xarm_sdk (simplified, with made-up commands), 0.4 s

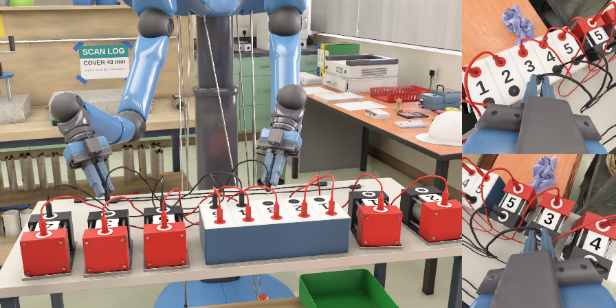R 673 -357 985, 53 37 -77, 57 -82 0, 13. L 676 32 986, 52 -37 -77, -57 -82 0, 13. Base. Camera 1793 -228 1399, -95 14 -29, 15 99 -1
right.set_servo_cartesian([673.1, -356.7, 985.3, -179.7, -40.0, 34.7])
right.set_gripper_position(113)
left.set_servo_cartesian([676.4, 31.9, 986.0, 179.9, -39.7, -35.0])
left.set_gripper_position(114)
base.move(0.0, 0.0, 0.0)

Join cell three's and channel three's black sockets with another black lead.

right.set_servo_cartesian([674.2, -357.1, 979.1, -179.8, -39.9, 34.8])
right.set_gripper_position(0)
left.set_servo_cartesian([676.5, 31.8, 979.8, 180.2, -40.0, -35.2])
left.set_gripper_position(2)
